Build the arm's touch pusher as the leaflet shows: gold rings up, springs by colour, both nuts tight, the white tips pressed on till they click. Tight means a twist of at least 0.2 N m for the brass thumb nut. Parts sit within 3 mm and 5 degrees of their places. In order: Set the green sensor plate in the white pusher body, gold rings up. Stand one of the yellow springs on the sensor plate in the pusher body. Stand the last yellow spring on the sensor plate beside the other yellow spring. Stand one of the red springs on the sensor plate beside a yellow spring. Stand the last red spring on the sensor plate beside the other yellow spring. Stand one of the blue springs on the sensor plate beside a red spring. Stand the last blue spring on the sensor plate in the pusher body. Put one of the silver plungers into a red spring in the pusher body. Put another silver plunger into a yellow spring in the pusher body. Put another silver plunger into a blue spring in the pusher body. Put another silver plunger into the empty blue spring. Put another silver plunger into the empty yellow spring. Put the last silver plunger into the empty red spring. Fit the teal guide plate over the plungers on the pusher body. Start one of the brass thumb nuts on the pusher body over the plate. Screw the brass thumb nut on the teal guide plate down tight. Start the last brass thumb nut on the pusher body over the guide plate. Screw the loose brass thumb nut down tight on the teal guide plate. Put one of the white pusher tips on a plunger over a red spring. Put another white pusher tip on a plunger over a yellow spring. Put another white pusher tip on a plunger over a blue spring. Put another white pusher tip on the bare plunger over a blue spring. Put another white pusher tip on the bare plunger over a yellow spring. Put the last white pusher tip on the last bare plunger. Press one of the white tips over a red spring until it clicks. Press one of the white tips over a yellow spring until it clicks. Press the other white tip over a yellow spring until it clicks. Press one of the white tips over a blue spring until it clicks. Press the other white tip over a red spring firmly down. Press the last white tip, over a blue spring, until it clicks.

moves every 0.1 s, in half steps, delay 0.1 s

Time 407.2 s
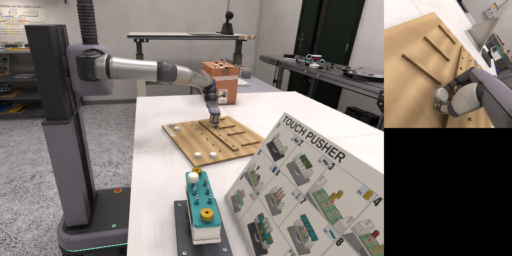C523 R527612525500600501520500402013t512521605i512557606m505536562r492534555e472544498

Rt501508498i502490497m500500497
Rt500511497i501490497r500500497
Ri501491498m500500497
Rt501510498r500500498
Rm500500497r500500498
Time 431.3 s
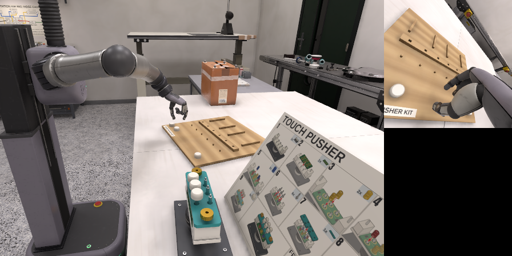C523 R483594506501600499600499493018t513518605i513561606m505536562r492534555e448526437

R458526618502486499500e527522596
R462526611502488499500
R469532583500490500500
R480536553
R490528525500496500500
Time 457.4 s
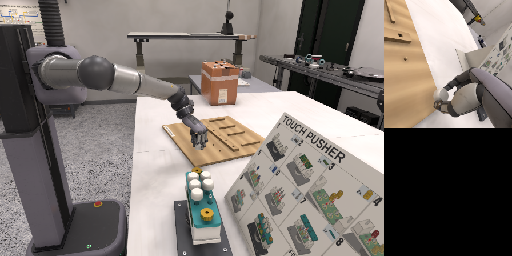C523 R506598446500600500578500438012t513522605i513556606m505537556r492534551e432530410

R503430393m500500498
R502432391
R504434389m500501498r500501498
R505438386500498500500
R504444384
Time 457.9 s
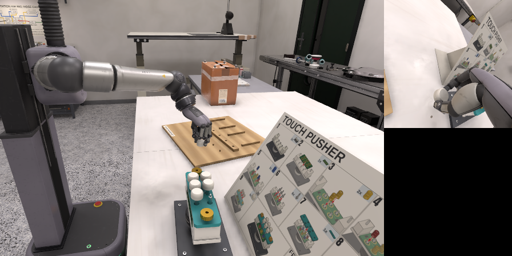C523 R507582421500600501579500439012t513522605i512556606m505538553r492534548e420529400

R503454380
R504464378498498501500r500501499
R505474375
R505482373
R505488373
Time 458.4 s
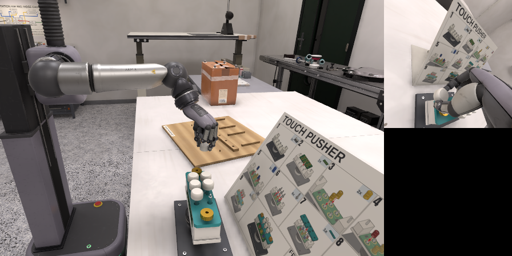C523 R509574394500600501580501440013t513522605i512556606m505538553r492536547e415531397

R505494373499498498500
R504498378e522504509
R503500387
R502512415
R502522446
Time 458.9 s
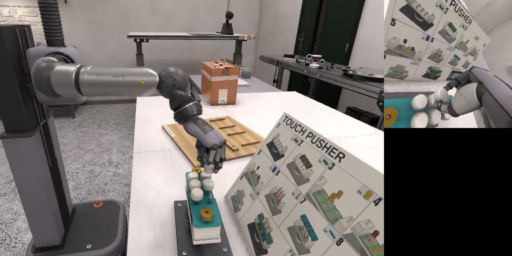C523 R510573366500600501581501441013t513522605i512556606m505538553r492536546e419531399

R500520475
R499510492
hold
hold
hold
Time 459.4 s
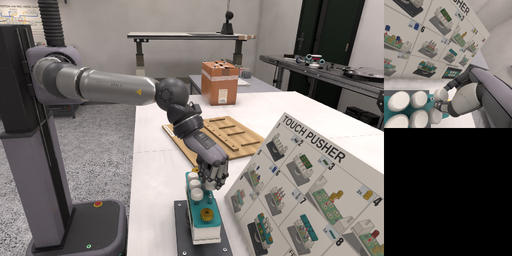C523 R510577361500600500580500441013t513522605i512556606m505538553r492536546e421532400

hold
hold
hold
R499498504500498500500
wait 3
R496506501
R496514499
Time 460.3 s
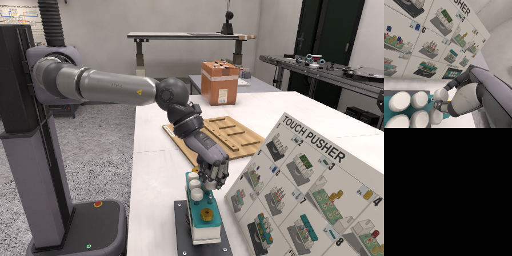C523 R511577361500600501581500441013t513522605i512556606m505538553r492536546e421532400

R495520498t500510497
R497522499
R498522501
R499520503
hold
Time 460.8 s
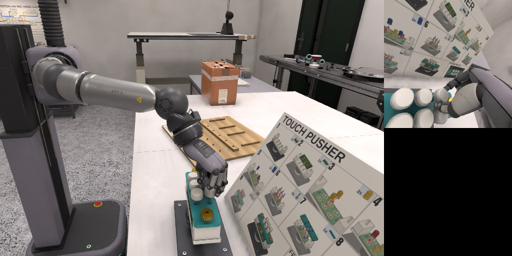C523 R510582361500600501581500441013t512522604i512556606m505538553r492536546e421534400

hold
R499500503
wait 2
Rt500508498i501492498
Rt500503500i500497500
Rt500499500i500501500
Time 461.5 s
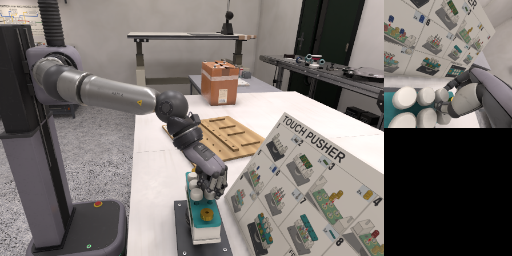C523 R510583361500600501581500441013t512521604i512556606m505538553r492536546e421534400

Rt500498500i500502500
Rt500497500i500503500
Rt500496500i500504500
hold
Rt500499500i500503500m500499503r500499503
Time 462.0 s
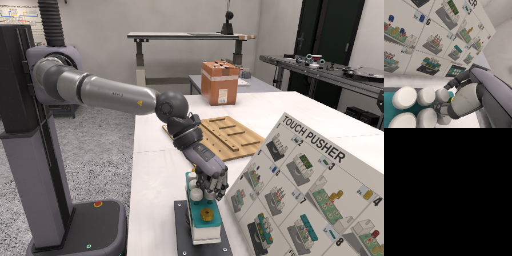C523 R510583361500600501581500441020t512517605i512561606m505538553r492536546e421534400

Rm500499504r500499504
Rm500499504r500499504
hold
hold
R499494503
R499482503
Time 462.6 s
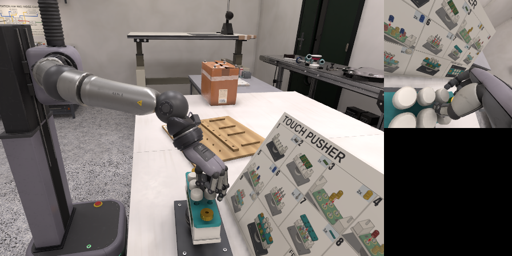C523 R510583361500600501581500441020t512517605i512562606m505537557r492534551e421534400

R499470503i500499500m500500501
R498464501i500499499m500500502r500499502
R498468501t501501500m500501503r500499503
R498478501m500501503r500500503
Rm500500502r500500502
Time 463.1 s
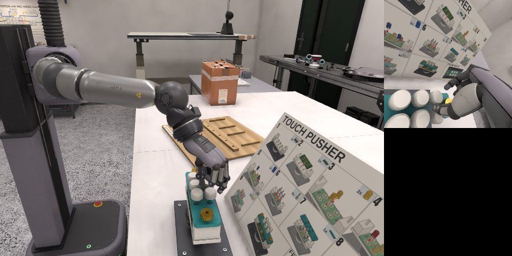C523 R510577360500600501581500441020t512517605i512562605m505537559r492534553e421532400

Rm500500502r500500502
R499498503
hold
Rm500500501
Rt513505500i501504500m500499505r500500501
Rt533521494i500529496m499507525r500499513
Rt542538481i503544488m498543543r497521540
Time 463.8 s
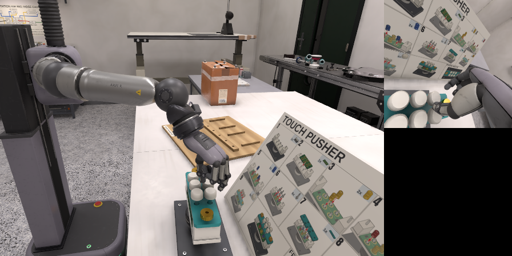C523 R510577360500600501581500441018t520520605i513565605m505536565r492533557e421532400

Rt530550468i508548479m498580526r494564539
Rt502552462i507528484m500579500r494582514
Rt488536474i506512491r497564489
Rt491516488i503503496m501515489
Rt495502500i499494506m500500499
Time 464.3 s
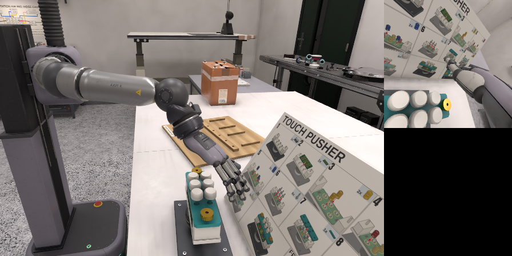C523 R510577360500600501581500441022t551585564i521617586m504622592r486614589e421532400

Rt497487508i493469519m499465514r500485509
Rt490475511i493443520m500427501r503441511
Rt481465506i496438511m502423471r505420482
Rt475464497i499460501m502452461r505439461
Rt481474496r503475461
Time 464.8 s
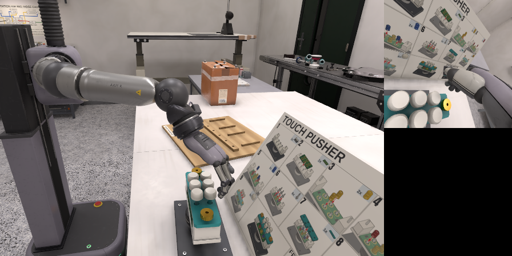C523 R510577360500600501581500441000t534558574i514554608m504543582r490545586e421532400

Rt490486496i500494499r501496481
Rt495495498m500499495r500500493
Ri500497499m500500496r500500497
R495498504497500492500t499499499i500497499
R493500505493500486500t499499499
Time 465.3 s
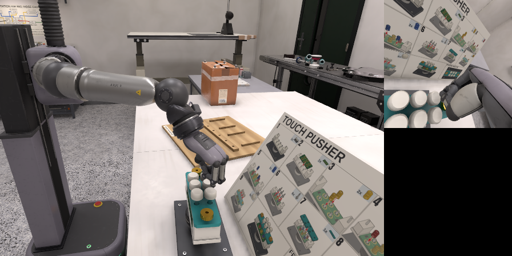C523 R510577360500600500581500441000t519538569i514542605m505536563r491534556e420532400

R491506503494500483500
R493510505495500487500t499500499
R495510504497500492500i500501500
hold
R499500504499500498500
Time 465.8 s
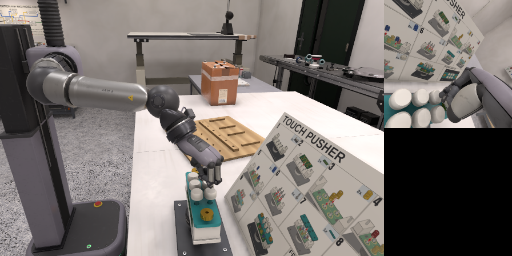C523 R509579361510599497580490441000t518537567i515539604m505537563r492534555e413534396

R499498503
Ri500501500
hold
Ri500501500
Ri500501500
R498502501i499502501
R497506499
R496510501i500501501
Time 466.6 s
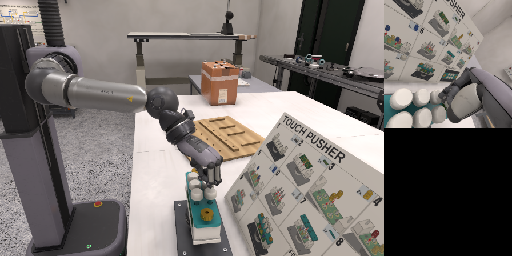C523 R509579361510599497580490441000t518537567i515538604m505537563r492534555e413535396

R496512501i500501501
R494514502
R494520502i499502501
R496524501
R496526499
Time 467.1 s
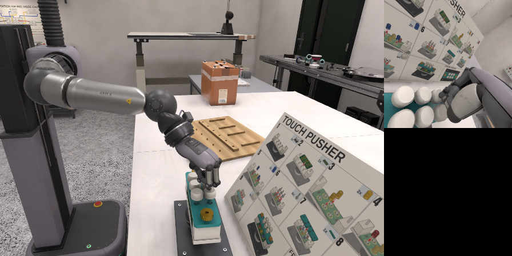C523 R509580361512599497580489441000t518537567i515539604m505537563r492534555e413535395

hold
hold
hold
R499516498
R501498497
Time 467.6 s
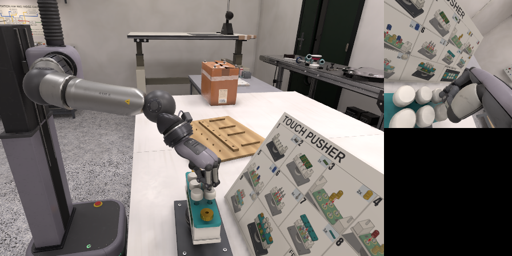C523 R509580361512599497580488442000t518537567i514540605m505537563r492534555e413535395

R503484509
R500478530
R497480546
R495492546
R497504533
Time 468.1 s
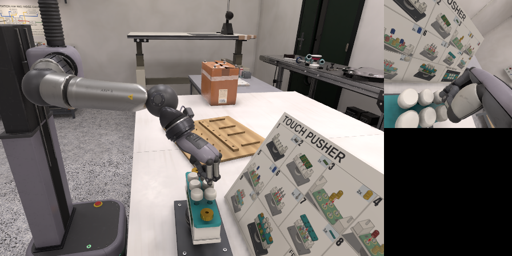C523 R509578366510599496580490441000t518537567i514541605m505537563r492534555e411535394

R498506518
Ri500499500
hold
hold
R499502503
